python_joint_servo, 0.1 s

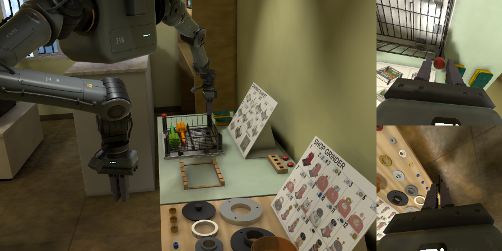R joints 39 72 -74 131 -73 -32 32, 250 -313 251, 0 0 -100, -94 -34 1, 12. L joints -21 69 -95 29 32 35 148, -76 798 115, 0 -1 -100, -59 80 -1, 37. Torso joints 615. Base. Camera 853 -933 742, -50 80 -34, 86 51 -4
right.servo_j([0.685, 1.265, -1.288, 2.291, -1.282, -0.553, 0.562])
right.gripper.move(0.012)
left.servo_j([-0.360, 1.202, -1.658, 0.500, 0.556, 0.617, 2.584])
left.gripper.move(0.037)
torso.move(0.615)
base.move(0.000, 0.000, 0.000)

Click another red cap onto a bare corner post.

left.servo_j([-0.356, 1.203, -1.662, 0.503, 0.553, 0.614, 2.583])
left.gripper.move(0.040)
